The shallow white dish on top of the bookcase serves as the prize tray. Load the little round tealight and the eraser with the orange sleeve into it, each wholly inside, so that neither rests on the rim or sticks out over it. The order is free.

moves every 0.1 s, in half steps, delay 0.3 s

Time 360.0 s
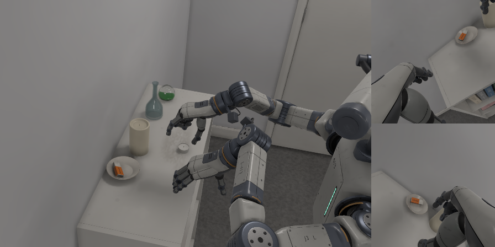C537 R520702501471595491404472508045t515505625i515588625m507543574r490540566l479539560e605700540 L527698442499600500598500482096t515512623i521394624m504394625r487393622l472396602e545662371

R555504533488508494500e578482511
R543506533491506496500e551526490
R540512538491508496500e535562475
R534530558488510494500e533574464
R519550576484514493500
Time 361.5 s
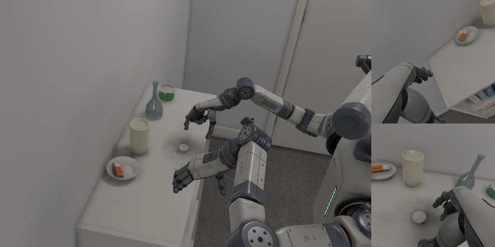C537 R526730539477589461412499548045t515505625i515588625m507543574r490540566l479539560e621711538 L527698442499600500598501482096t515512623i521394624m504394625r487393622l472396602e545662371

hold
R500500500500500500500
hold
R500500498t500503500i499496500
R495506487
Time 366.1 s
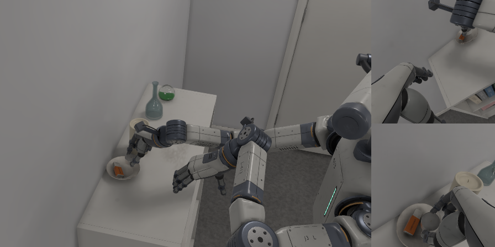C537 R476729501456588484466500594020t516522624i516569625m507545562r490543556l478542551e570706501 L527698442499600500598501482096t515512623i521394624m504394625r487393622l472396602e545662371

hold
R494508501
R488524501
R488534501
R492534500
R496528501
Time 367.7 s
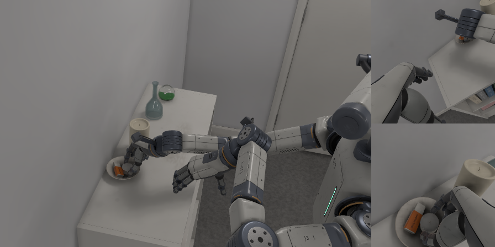C537 R474739501456588484467500594027t516517624i516574626m507545562r490543556l478542551e570708499 L527698442499600500598501482096t515512623i521394624m504394625r487393622l472396602e545662371

Rm500500506r500500503l501499506
Rm500500505r500500502
Rm500499504r500500502l501499504
Rr500500502l500500502
R500492500r500500502
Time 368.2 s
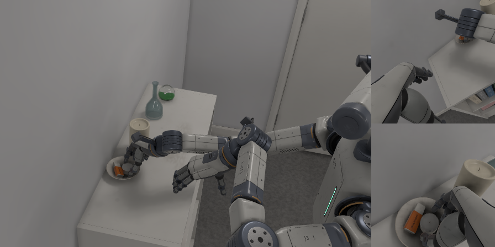C537 R474739501456588484467500594029t515517624i516576626m507544571r490541561l478540556e570708499 L527698442499600500598501482096t515512623i521394624m504394625r487393622l472396602e545662371

R498478500r500500502l500500501
R498456500r500500502
R500434500e488474511
R500418500e484466512
R500410500e481460506
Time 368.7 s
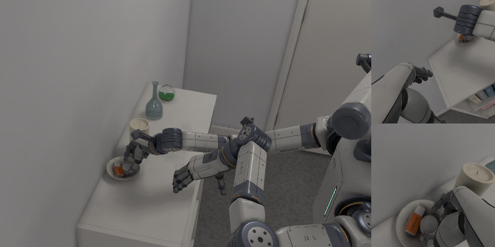C537 R473734501456588484467500594028t515517624i516576626m507543574r490540565l478539560e569706499 L527698442499600500598501482096t515512623i521394624m504394625r487393622l472396602e545662371

R500410498
R500418498
R500434500
R498450500
R500472500
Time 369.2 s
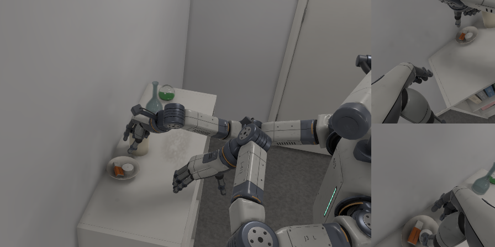C537 R474711501456588484467500594028t515517624i516576626m507543574r490540566l478539560e565696501 L527698442499600500598501482096t515512623i521394624m504394625r487393622l472396602e545662371

R500488500
hold
hold
hold
hold
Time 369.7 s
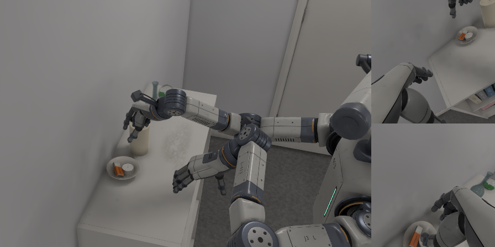C537 R474704501456588484466500594028t515517624i516576626m507543574r490540566l478539560e563692500 L527698442499600500598501482096t515512623i521394624m504394625r487393622l472396602e545662371

hold
hold
hold
hold
hold
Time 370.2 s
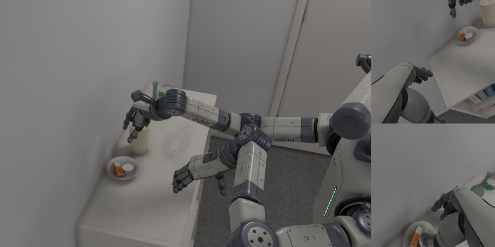C537 R474704501456588484466500594028t515517624i516576626m507543574r490540566l478539560e563692500 L527698442499600500598501482096t515512623i521394624m504394625r487393622l472396602e545662371

hold
hold
hold
hold
hold
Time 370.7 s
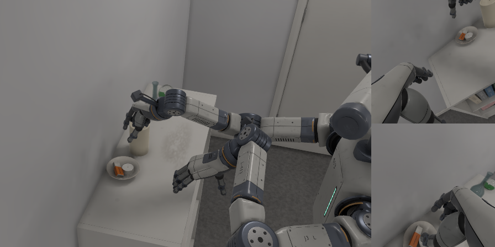C537 R474704501456588484466500594028t515517624i516576626m507543574r490540566l478539560e563692500 L527698442499600500598501482096t515512623i521394624m504394625r487393622l472396602e545662371

done
